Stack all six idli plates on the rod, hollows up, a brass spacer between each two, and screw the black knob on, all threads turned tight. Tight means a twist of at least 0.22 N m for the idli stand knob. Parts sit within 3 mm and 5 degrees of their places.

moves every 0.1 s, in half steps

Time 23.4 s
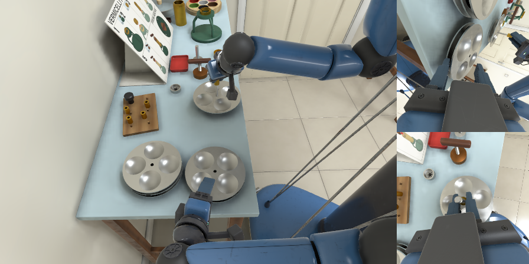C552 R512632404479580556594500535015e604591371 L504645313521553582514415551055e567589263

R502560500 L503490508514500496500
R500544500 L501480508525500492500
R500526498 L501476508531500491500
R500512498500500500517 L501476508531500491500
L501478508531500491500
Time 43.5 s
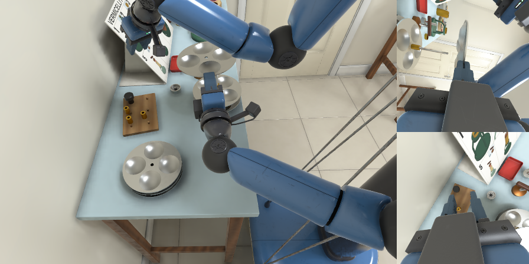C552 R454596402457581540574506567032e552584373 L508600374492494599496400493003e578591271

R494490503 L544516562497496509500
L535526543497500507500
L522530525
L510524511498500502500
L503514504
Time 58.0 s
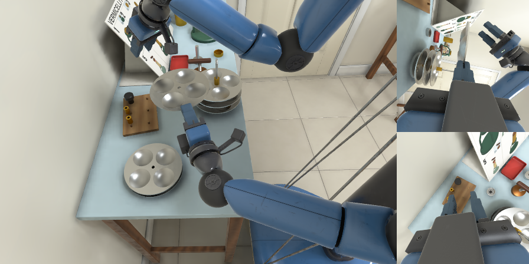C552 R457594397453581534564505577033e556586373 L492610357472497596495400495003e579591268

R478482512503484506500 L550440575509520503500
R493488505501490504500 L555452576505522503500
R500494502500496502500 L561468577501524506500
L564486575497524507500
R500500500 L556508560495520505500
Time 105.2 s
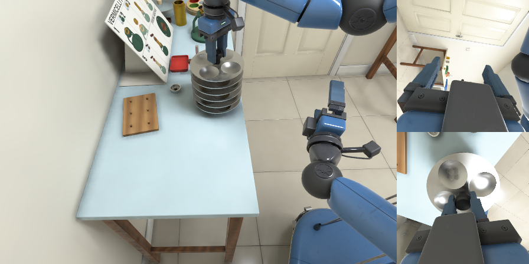C552 R513610403500600500578500562032e583560368 L581611358534496594501400496094e606592240

R500504498500602500500
R500504498500600502500
R500504498500600500500
R500504498498602500500
R500504498500602502500
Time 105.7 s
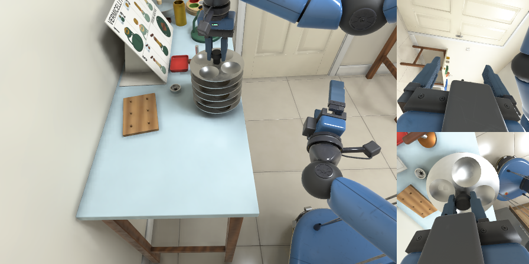C552 R513610403500600500596500470032e584560368 L581611358534496594501400496094e606592240

R500504498500600500500
R498504498500600500500
R498504498500602500500
R498504498500602500500
R498504498500602500500
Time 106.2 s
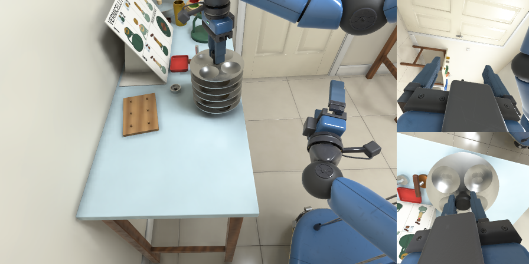C552 R513610403500600500530500405032e583560368 L581611358534496594501400496094e606592240

R498504498500602500500
R498504498500578500500
R498504498500536500500
hold
hold
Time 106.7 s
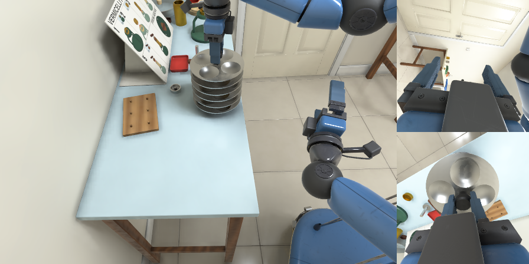C552 R513610403500600500475500403032e584560368 L581611358534496594501400496094e606592240

R498504498500500500514
hold
hold
hold
R500502500
hold
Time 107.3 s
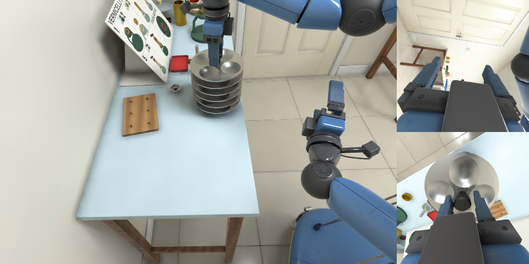C552 R512610403500600500475500403046e584561368 L581611358534496594501400496094e606592240

R502498500500492500500
R502498500500454500500
R500498500500412502500
R500500500500394502500
R500500500500392500500
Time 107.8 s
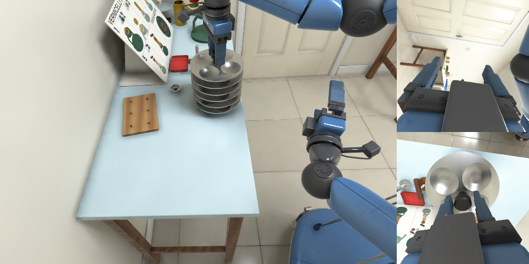C552 R513610403499600500541500409046e584561367 L581611358534496594501400496094e606592240

R500500500500392500500
R500500500500392500500
R500500500500392500500
R500498500500392500500
R500498500500392500500
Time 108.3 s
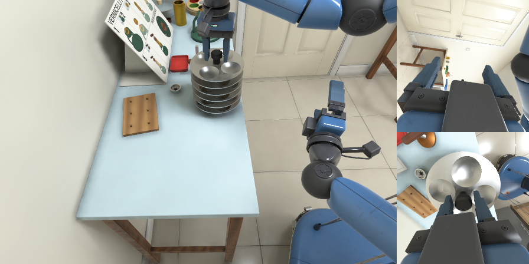C552 R512610403500600500599500489046e584561368 L581611358534496594501400496094e606592240

R500500500500390500500
R502500500500390500500
R502498500500392500500
R500498500500392502500
R500500500500392502500
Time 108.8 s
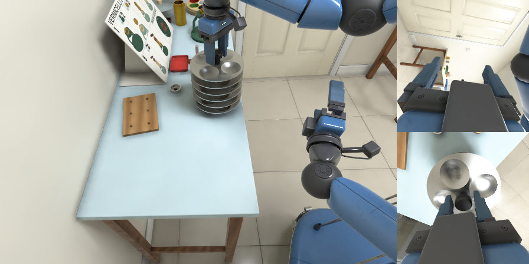C552 R512610403499600499559501581046e584561368 L581611358534496594501400496094e606592240

R500500500502392500500
R500500498502392500500
R500500498500392500500
R502500500500392500500
R500498500500392500500
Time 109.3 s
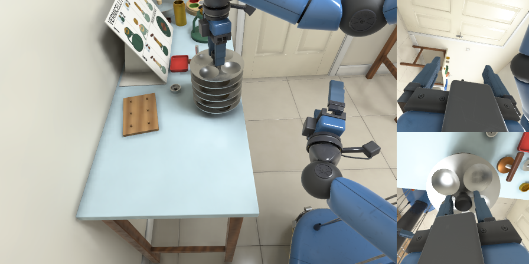C552 R513610403500600500460500592046e584561368 L581611358534496594501400496094e606592240

R500500500500392500500
R500500500500390500500
R502498500500398500500
R500498500500438500500
hold
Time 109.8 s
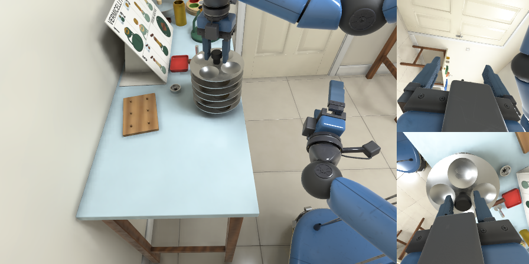C552 R512610403500600499406500535046e584560368 L581611358534496594501400496094e606592240

hold
R500498500502500502460
R500498500500500502460
R502500500500500500460
hold
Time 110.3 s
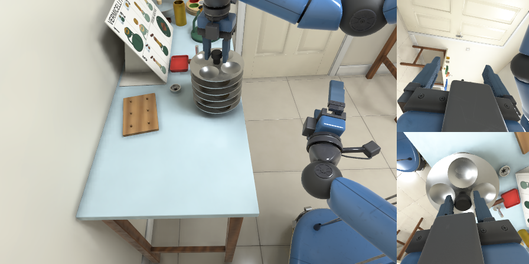C552 R513610403500600500406500535037e584561368 L581611358534496594501400496094e606592240

hold
R500500498500500500467
R500500498500508500500
R500500500500546500500
R500500500500588500500
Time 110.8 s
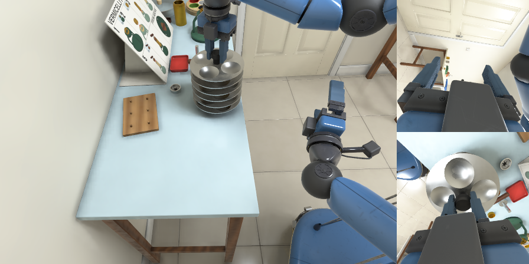C552 R513610403500600500418500557032e584561367 L581611358534496594501400496094e606592240

R500500500500606500500
R500500498498608500500
R500500498498608500500
R500500498498608500500
R500500498498608500500
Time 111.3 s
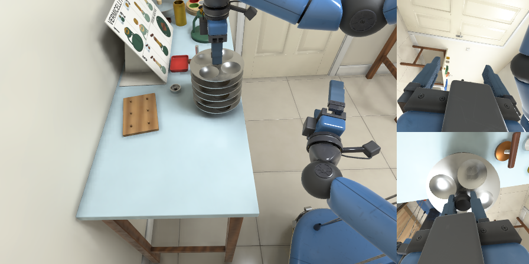C552 R513610403500600500508500600032e584561367 L581611358534496594501400496094e606592240

R500500498498608500500
R500500498498608500500
R500500498498610500500
R500500498498610500500
R500500498498608500500
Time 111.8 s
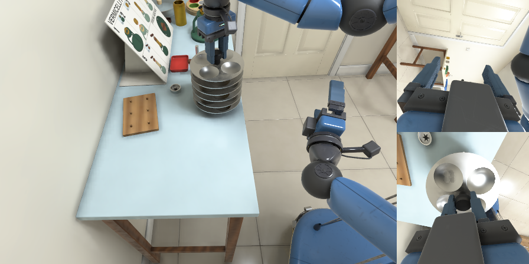C552 R513610403500600500585500552032e584561368 L581611358534496594501400496094e606592240

R500500498498608502500
R500500498500610502500
R500500498500608500500
R500500498498608502500
R500500498500610502500
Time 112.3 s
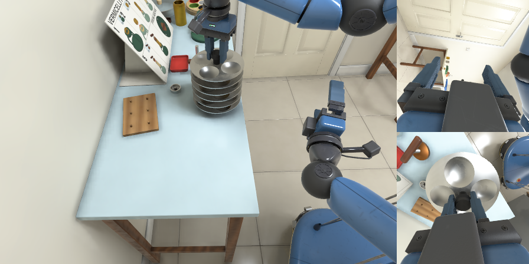C552 R513610403500600500583500444032e584561368 L581611358534496594501400496094e606592240

R500500498500610500500
R500500498500608500500
R500500498500608500500
R500500498500608500500
R500500498500602500500
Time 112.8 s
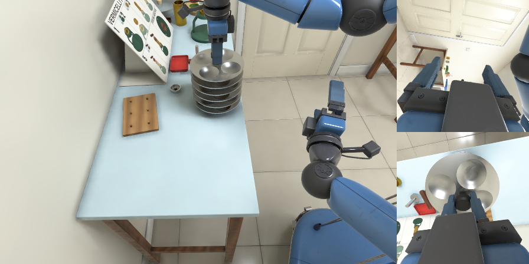C552 R513610403500600500493500400032e584561368 L581611358534496594501400496094e606592240

R500500498500562500500
R500500498500520500500
hold
R500500498500500500500
hold
R500500498500500500514
hold
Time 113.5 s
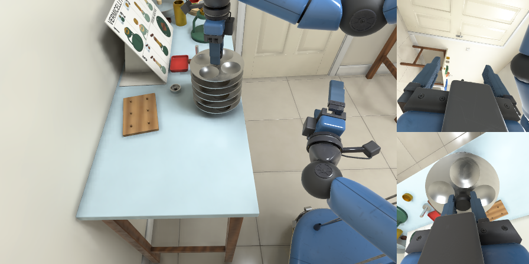C552 R513610403500600500475500403032e584561368 L581611358534496594501400496094e606592240

R500500498500498500500
R500500500
R500500502500492500500
R500498502500454500500
R500498500500412500500
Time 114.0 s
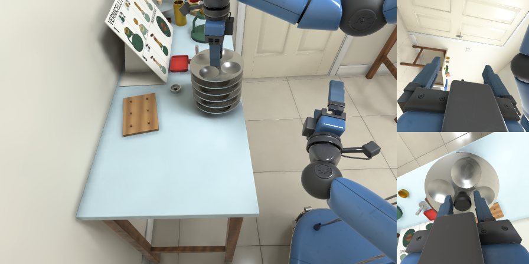C552 R512611403500600500490500400046e584561368 L581611358534496594501400496094e606592240

R500500500500394500500
R500500500500392500500
R500498500500392502500
R500498500500392502500
R502500500500392500500
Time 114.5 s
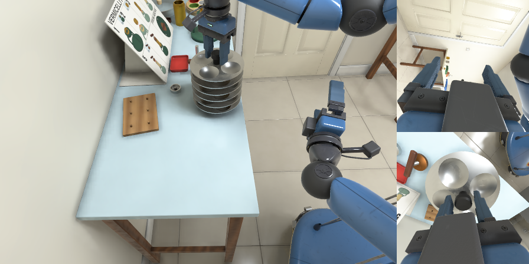C552 R512610403499600500581500441046e584561368 L581611358534496594501400496094e606592240

R502500500500392500500
R500500500500392500500
R500500500500392500500
R500498500500390500500
R500498500500390500500
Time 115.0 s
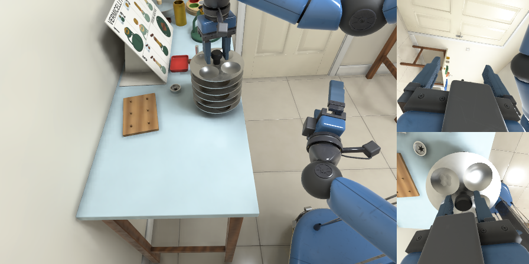C552 R513611403500600499591500540046e584561368 L581611358534496594501400496094e606592240

R500500500500392500500
R500500500500392502500
R500498500500392502500
R502498500502392500500
R502500498502392500500
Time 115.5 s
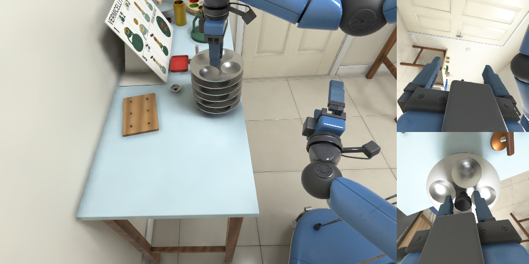C552 R513610403500600500511500599046e584561368 L581611358534496594501400496094e606592240

R500500498500392500500
R500500500500392500500
R500500500500390500500
R500500500500390500500
R500498500500400500500
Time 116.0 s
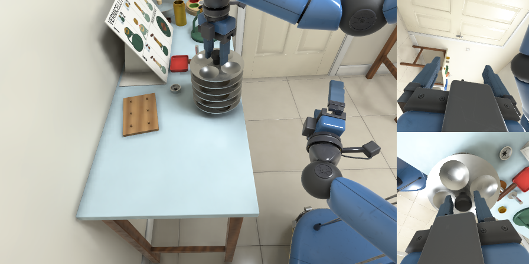C552 R512611403500600499419500559046e584561368 L581611358534496594501400496094e606592240

R500498500500438500500
hold
hold
R502500500500500500460
R502500500500500500460
R500500500500500500460
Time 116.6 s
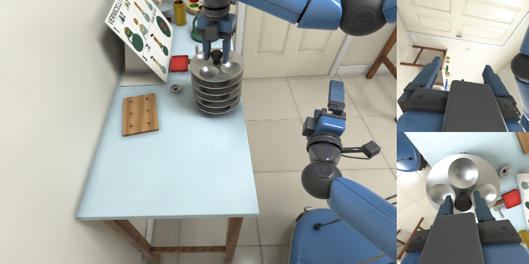C552 R513611403500600499406500535046e584561368 L581611358534496594501400496094e606592240

hold
R500498500500500502460
hold
R500498500500508500500
R500498500500546500500
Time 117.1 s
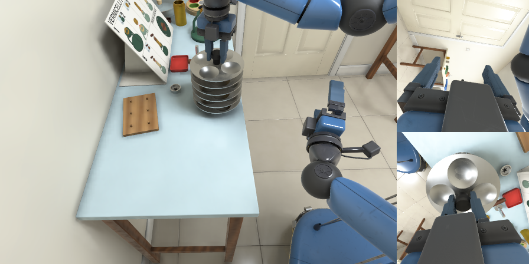C552 R513611403500600499409500542032e584561368 L581611358534496594501400496094e606592240

R500498500500588500500
R500498500500606500500
R500498500500608500500
R500498500500608500500
R500498500500608500500
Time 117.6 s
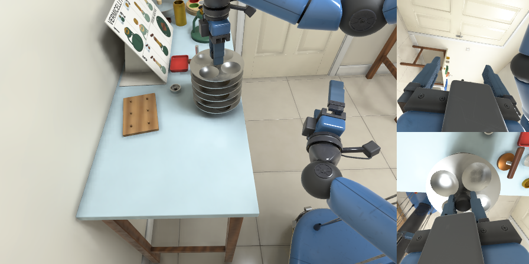C552 R512611403500600500487500599032e584561368 L581611358534496594501400496094e606592240

R500498500500608500500
R500498500500610500500
R500498498500610500500
R500498498500608500500
R500498498500608500500
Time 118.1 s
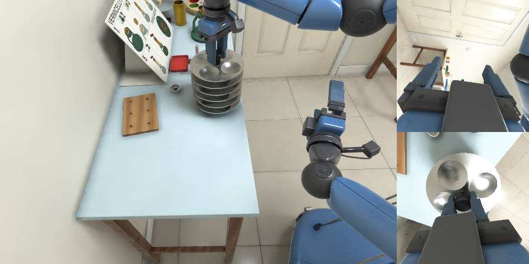C552 R513611403500600500579500561032e584561367 L581611358534496594501400496094e606592240

R500498498498608500500
R500498498498608500500
R500498498498610500500
R500498498498610500500
R500498498498608500500
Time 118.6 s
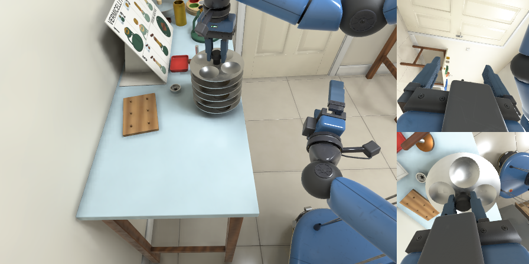C552 R513611403500600500592500462032e584561367 L581611358534496594501400496094e606592240

R500498498498608500500
R500498498498608500500
R500498498498608500500
R498498498498608500500
R498498498498610500500
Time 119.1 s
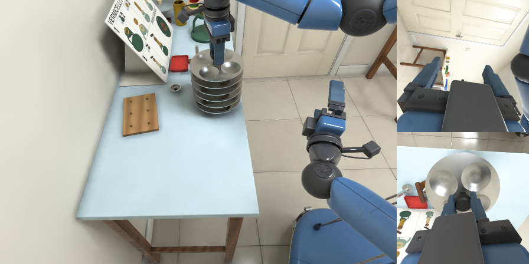C552 R513611403500600500514500401032e584561367 L581611358534496594501400496094e606592240

R498500498498602502500
R498498498498562502500
hold
R498498498498504500500
hold
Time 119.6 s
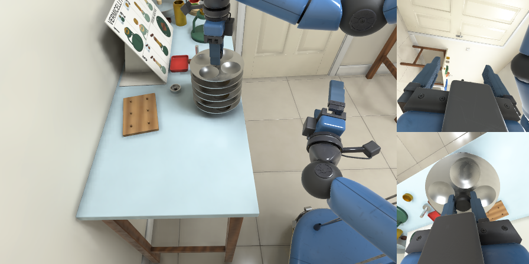C552 R513611403500600500475500403032e584561367 L581611358534496594501400496094e606592240

hold
R498498498498498502514
hold
hold
hold
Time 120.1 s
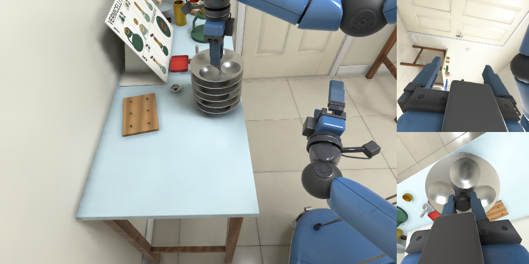C552 R513611403500600500475500403035e584561367 L581611358534496594501400496094e606592240

hold
R500500500
R502502502500492500500
R502500502500454500500
R502500500500412500500
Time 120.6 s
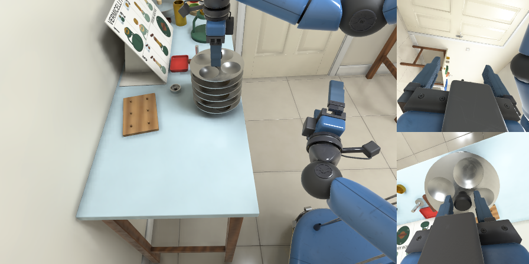C552 R512611403500600500500500400046e584561368 L581611358534496594501400496094e606592240

R500500500500396500500
R500500498500392500500
R500498498500392500500
R500498500500392500500
R500498500500392500500
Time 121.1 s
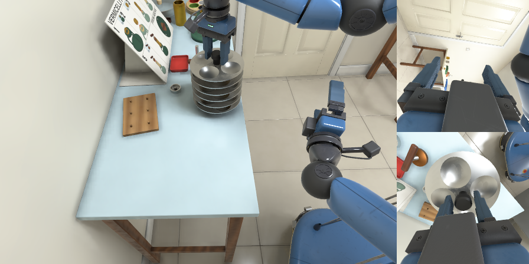C552 R512611403500600500586500449046e584561368 L581611358534496594501400496094e606592240

R502500500500392500500
R502500500500392502500
R500500500500392502500
R500500500500392500500
R500498500502392500500
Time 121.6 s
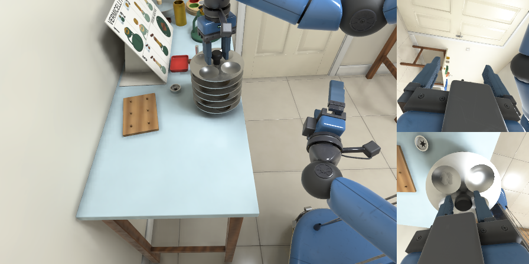C552 R513611403500600500587500549046e584561368 L581611358534496594501400496094e606592240

R500498500502392500500
R500500500500392500500
R500500500500392500500
R502498500500392500500
R502498500500392500500
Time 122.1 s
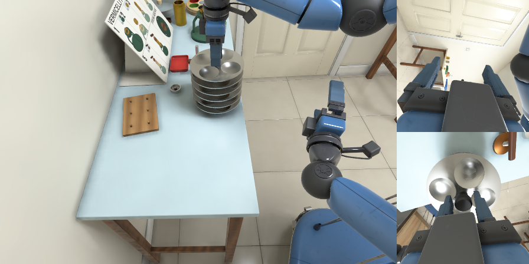C552 R513611403500600500512500599046e584561368 L581611358534496594501400496094e606592240

R500500500500392500500
R500500500500392500500
R500500500500392500500
R500500500502392500500
R500498500502392502500
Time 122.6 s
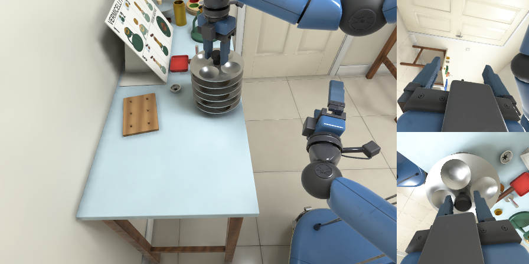C552 R512611403500600500415500552046e584561368 L581611358534496594501400496094e606592240

R500498498500392500500
R502500500500392500500
R500500500500392500500
R500500500500392500500
R500498500500392500500
